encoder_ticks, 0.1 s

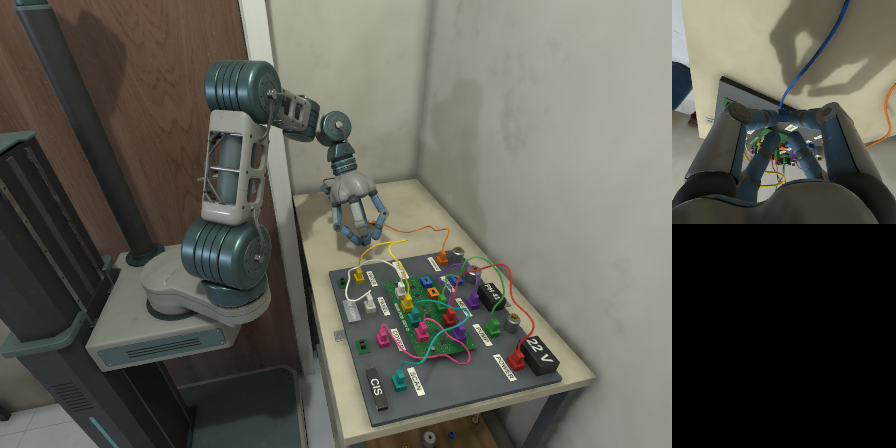R joints 38 -95 22 107 52 60 27, 478 46 73, 18 -46 -87, 95 -16 28, 23, tips 0 -22 156, 22 0 156, 0 20 155, -20 0 155. Torso joints 540. Base. Camera 295 -598 562, 14 82 -56, 98 -20 -5
2479,963,2295,3261,2639,2727,2350,23,0,-22,156,22,0,156,0,20,155,-20,0,155,540,0,0,2048

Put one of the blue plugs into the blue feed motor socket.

2497,965,2264,3310,2603,2622,2202,22,0,-21,156,19,0,155,0,20,155,-20,0,155,540,0,0,2048
